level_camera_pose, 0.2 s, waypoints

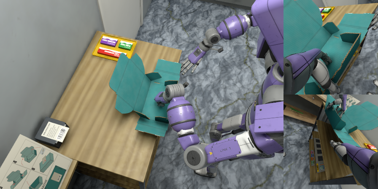R 303 1156 811, 5 100 7, -84 8 -54, 30, tips 55 104 75, 27 144 96, 4 153 102, -17 145 98. L 117 1102 519, 27 94 -21, 73 -34 -60, 79, tips 16 4 124, 23 -90 126, 6 -91 125, -10 -41 63. Base. Camera 1994, -1 88 47, 100 2 0
R576789453505600507416508446030t500500500i500500500m500500500r500500500 L529776380527594479573466440079t500500500i500500500m500500500r500500500 B500500500

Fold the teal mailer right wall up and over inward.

R574782452503600502418504443030m500501499r499500500 L530779379529593476572462442064t500494501i501499500m500499500
